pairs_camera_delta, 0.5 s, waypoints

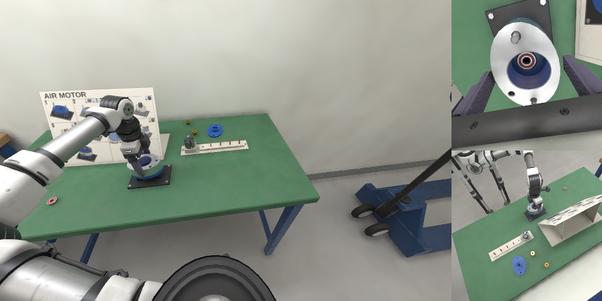R -309 42 616, -1 73 69, -14 -68 72, 96. Camera 547, 0 -73 -69

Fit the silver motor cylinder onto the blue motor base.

position x=+3 y=-18 z=-14 rotation rx=+0.1 ry=+0.6 rz=+1.5 grip=-40
